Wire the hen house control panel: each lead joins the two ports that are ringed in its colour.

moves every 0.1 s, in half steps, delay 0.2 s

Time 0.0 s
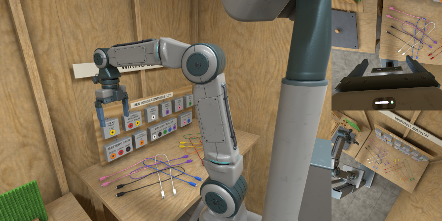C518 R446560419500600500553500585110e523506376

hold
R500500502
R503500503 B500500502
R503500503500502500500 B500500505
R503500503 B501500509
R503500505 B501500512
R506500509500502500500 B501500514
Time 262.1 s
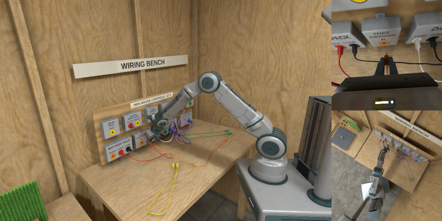C518 R460641524459582540570500571012e547539473

hold
hold
hold
hold
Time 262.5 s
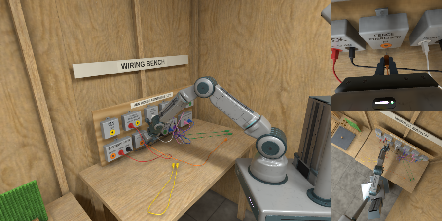C518 R458645526459582540570500571012e545541474

hold
R497500505e503504512
R494500508
R492502510
R492502510
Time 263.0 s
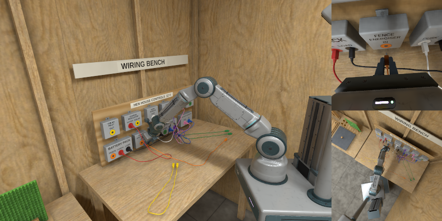C518 R457645526459582540570500571012e545542475

R492502510
R492500510
R492498508
R492498508
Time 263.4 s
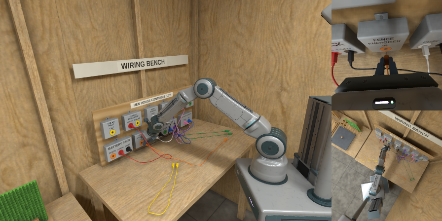C518 R456645528459582540570500571012e545544477

R490500509
R490502509
R492500508
R492498510
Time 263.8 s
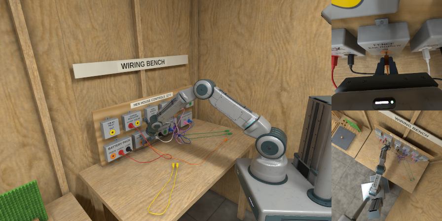C518 R454645530459582540570500571011e545545479

R489498513
R487500514
R485500516
R482500519
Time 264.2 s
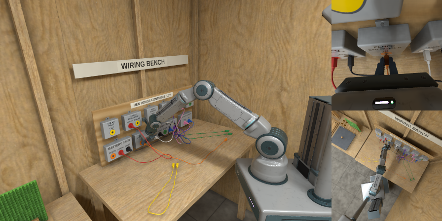C518 R453645530460582540570500571011e545547481

R481500521
R479500522
R499502502500500500500
R499500502500500502500
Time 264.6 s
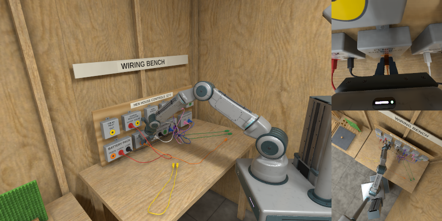C518 R453645531460583539570500572012e545548482

hold
hold
hold
R497500503
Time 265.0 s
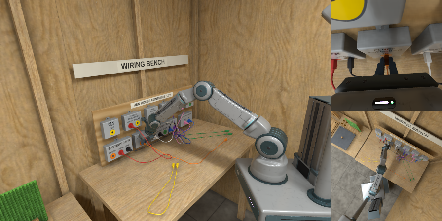C518 R453645531459583539570500572011e545547482

R499500502502500501500
R500500502
R502500500502500501500
hold
hold
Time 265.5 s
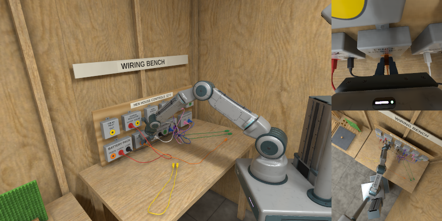C518 R453645531459582540570500572011e544547481

R504498499500502500519
hold
R501498498500500500500
hold
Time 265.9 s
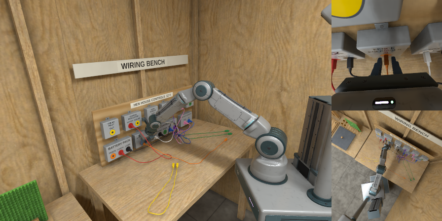C518 R453645531459582540570500571030e544546480

R500498498
R505484497
R517466496
R542458502
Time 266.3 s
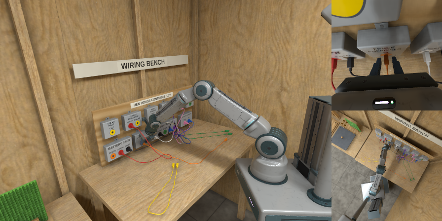C518 R453644531459582540570500571030e545546480

R566458510
R579456517
R576446516
R552424511
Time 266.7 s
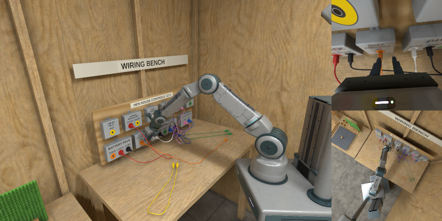C518 R464635532459582540570500571030e554536479

R526402506
R509390502e556464502
R506388499500502500500e550468495
R524396504500508500500
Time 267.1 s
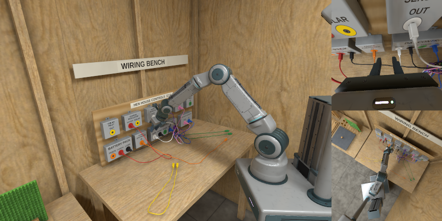C518 R472618534459582540570500571030e566526478

R548412509500514500500
R581452517500524500500
R602492522500530500500
R613520523500534500500
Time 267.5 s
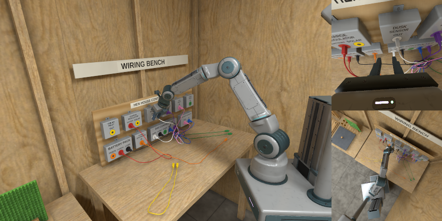C518 R480600536462581544576500565030e576519473

R613528521500534500500
R613532521500534498500
R613534521500534498500e522484482
R613532523500534500500
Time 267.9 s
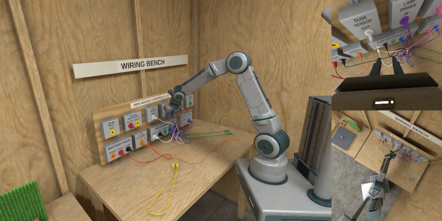C518 R500604539472581551588500548030e581514468

R613532523500534500500
R611532522498534500500
R611532522498534499500
R613532521500534498500
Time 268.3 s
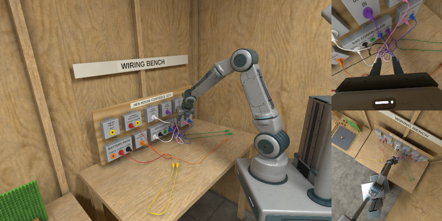C518 R523611544485581556597500526030e585511464

R613532521500534500500
R611532522500534500500
R613530523500534500500
R613532521500534498500e508504515
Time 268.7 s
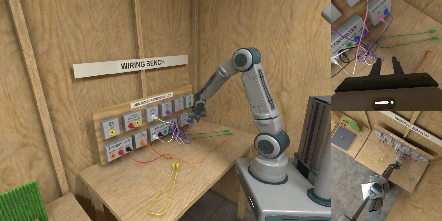C518 R548618549500582557600501499030e587510463

R613532521500534498500e507506521
R613532521500534500500
R613532521500534500500
R613532521500534500500
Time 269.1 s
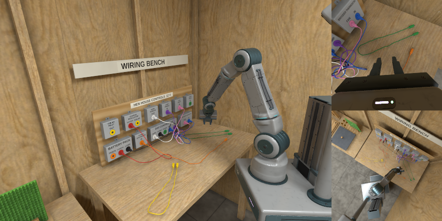C518 R571624554513582556597500476030e588512466

R611534522500534500500
R602548520500530500500
R589562517500528498500e475534558
R565574512500520498500
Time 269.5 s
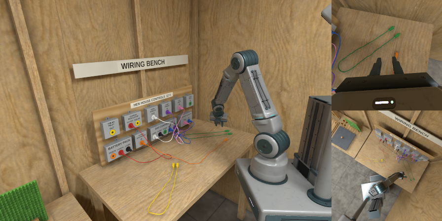C518 R593632558525582551589501455030e587515473

R541576508500512500500
R517566502500506500500
R504548501
R500524502
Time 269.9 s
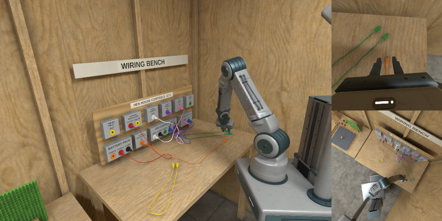C518 R603647560531582548584500446030e577524484

R500508500
hold
hold
hold
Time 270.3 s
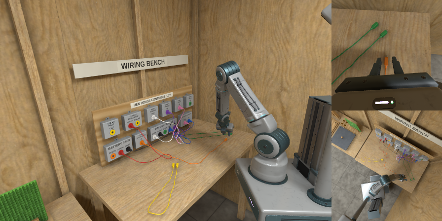C518 R603650560531582548584500445030e574527486

R502502500
R500506500500504500500
R500510500500506500500
R496510501500506500500
R498510500500504500500
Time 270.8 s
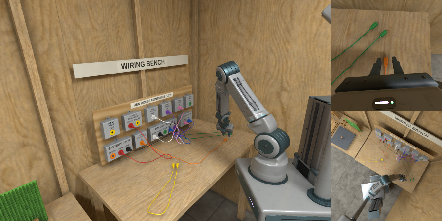C518 R603651560532582547582500443030e574527487

R498510500500504500500
R498510500500506500500
R498510500500506500500
R500510500500506500500
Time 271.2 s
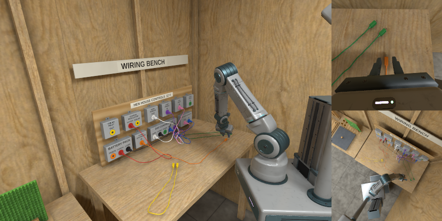C518 R602653560534582546581500441030e572529488

R500510500500506500500
R500510500500506500500
R500510500500506500500
R498510500
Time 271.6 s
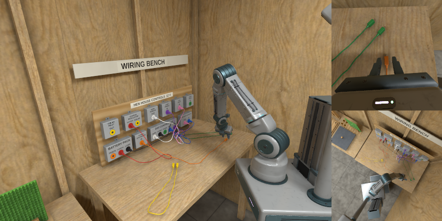C518 R602655560536582545578500437030e572531490

R498512500
R500512500
R500512500
R500510500
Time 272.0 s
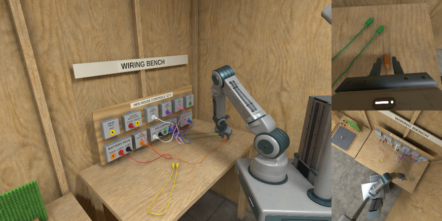C518 R602657560537582544577500436030e571532491

R500510500
R500510500
R500510500
R500508500
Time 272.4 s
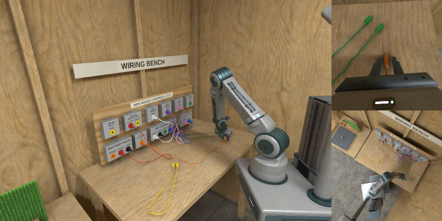C518 R602659560537582544577500436030e568535492

R500506500
R500504500
R500506500
R500500500
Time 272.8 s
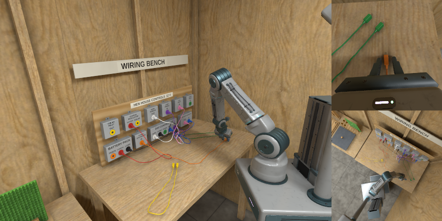C518 R602660560537582544577500436030e567536492

hold
hold
hold
hold
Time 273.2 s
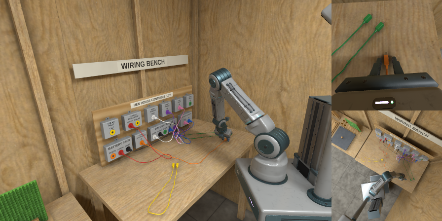C518 R602660560537582544577500436030e567536492

hold
R500500500500500500469
hold
hold
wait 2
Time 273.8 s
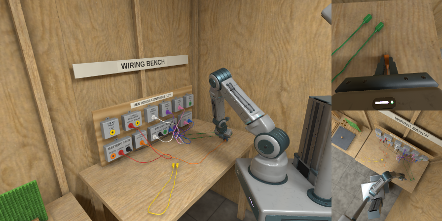C518 R602660560537582544577500436012e567536492

hold
R484490494500498500500
R466478488500496500500
R441462480500494500500
R428452475500492500500
R415444472500490500500
R412440469500490500500
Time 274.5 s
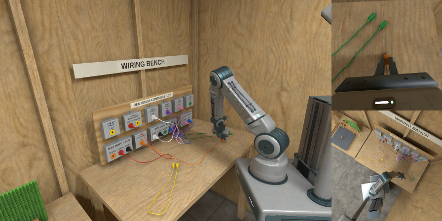C518 R594655557535582545579500439012e569529486

R407438468500490500500
R407438468500490500500
R407440468500490500500
R405440468500490500500e519474462
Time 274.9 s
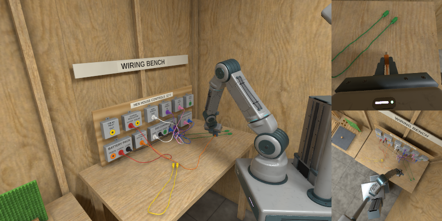C518 R576643551532582548583500444012e573521475

R405438468500488500500
R408438470500488500500
R407440468500488500500
R405442466500488500500
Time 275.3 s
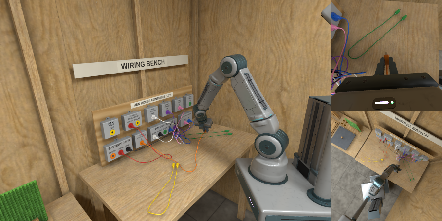C518 R557631545528582550587500451012e576516467

R402446463500486500500
R401452461500482500500
R401458459500480500500
R398460456500478500500
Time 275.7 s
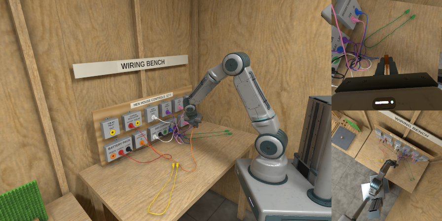C518 R538619537524582552591500459012e575514462

R397466452500474502500
R397472452500472500500
R397478450500470500500e482506494
R396482448500468500500
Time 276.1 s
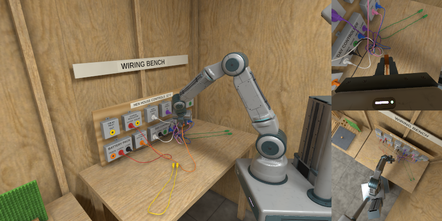C518 R518612528514582556597500475012e572515458

R396486446500466502500
R395488442500464500500
R395490442500464500500
R395490442500464500500
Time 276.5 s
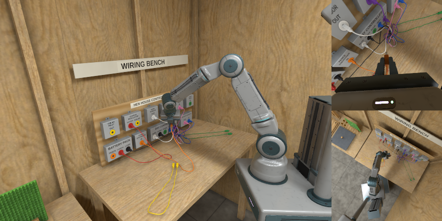C518 R497608517502582558600500497012e567517457

R395488444500464502500
R395490442500464502500
R395490444500464500500e462526505
R393490443500464500500
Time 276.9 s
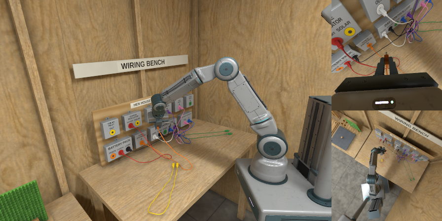C518 R476606505487582556598500522012e560520455

R393488445500464500500
R395488442500464502500
R395488442500464502500
R395492444500464502500
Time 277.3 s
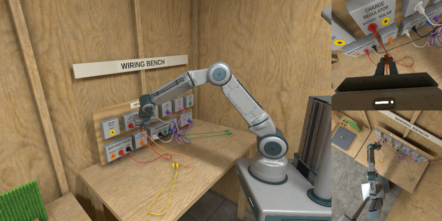C518 R454604494474582551589500545012e551527456

R400510447500466500500
R412532452500468500500
R438564468500478502500e456550507
R467588484500488502500
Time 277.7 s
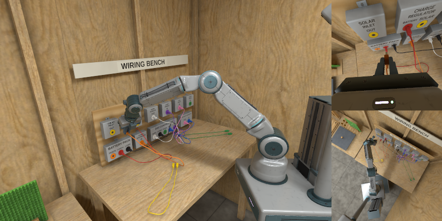C518 R434604483463582544576500565012e540537456

R487602497
R494604501
R490598511
R482588519
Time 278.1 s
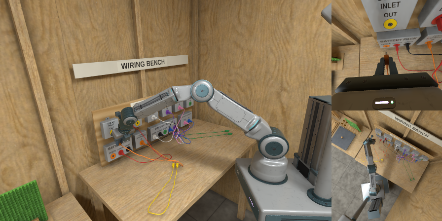C518 R427619479459582541570500571012e535544456

R474574527
R469564531
R472548530
R479534522
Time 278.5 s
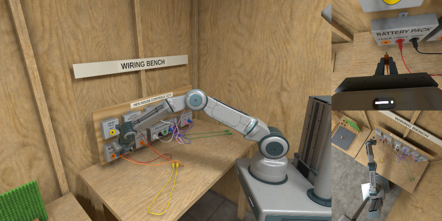C518 R423639483459582541570500571012e527557458

R488516511
hold
R500500500
hold
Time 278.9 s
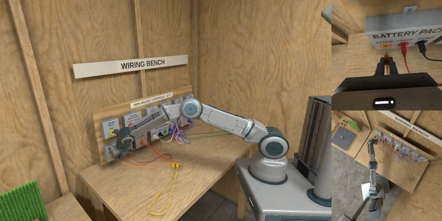C518 R419645487459582541570500571012e525563459

hold
R499500502
R495500505
R494500508
R492500510
R492500508
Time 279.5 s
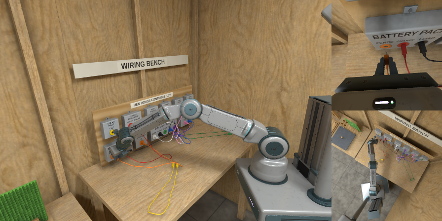C518 R419645488459582541570500571012e525564459

R492500508
R492500508
R490500511
R490500511
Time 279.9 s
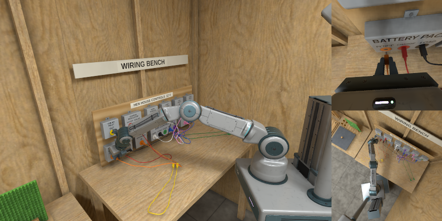C518 R417645489459582541570500571012e524567460

R492500508
R492498510
R489498513
R487498514
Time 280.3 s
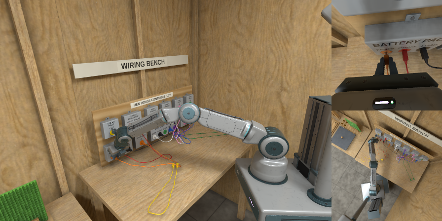C518 R416646491459582540570500571012e523570460

R485498516
R484498517
R481498521
R479498524
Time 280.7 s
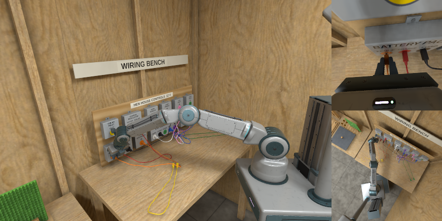C518 R415645491461583540571500571012e522573460

R479498524
R499502502500500502500 B500500500
R499500502
hold
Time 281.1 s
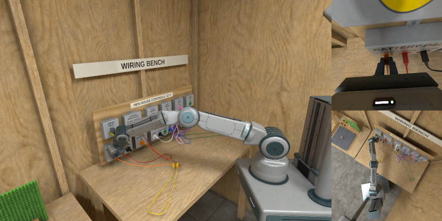C518 R414645492461583540570499571011e522574461

hold
hold
hold
R500498502503500503500
R502498501
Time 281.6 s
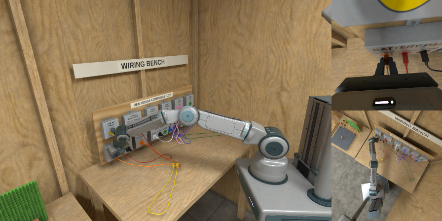C518 R414645492460583540571500571011e522573461

R504498499
hold
hold
R502498500500500500500
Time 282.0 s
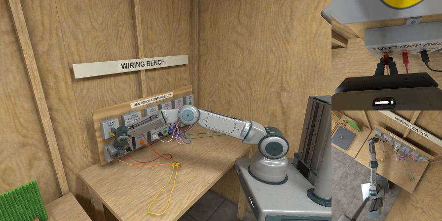C518 R414646492459582540570500571011e523571461

hold
hold
hold
R500498500
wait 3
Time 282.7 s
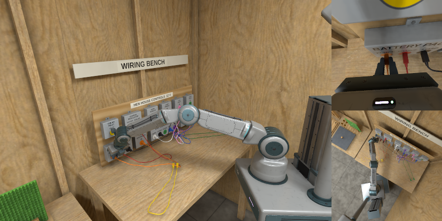C518 R414646492459582540570500571011e523571461

R502498500500500500519
hold
hold
R500502500
hold
